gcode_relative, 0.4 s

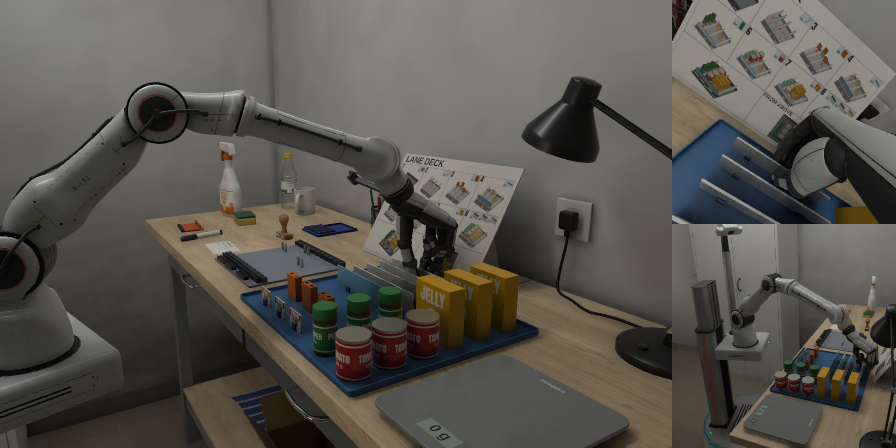R 767 -344 46, -1 1 -100, 97 -25 -1, 11, tips 21 50 177, 34 82 178, 9 83 178, -14 57 94, -30 55 85. Base. Camera -159 -1023 423, 68 70 -23, 71 -70 -2

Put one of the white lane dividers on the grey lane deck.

G91 G1 X-3.4 Y0.6 Z0.6 A0.0 B0.0 C0.0 S0.0
M100 (thumb) 0.2 7.9 0.2
M100 (index) 0.1 -8.1 0.3
M100 (middle) 0.0 -7.1 0.2
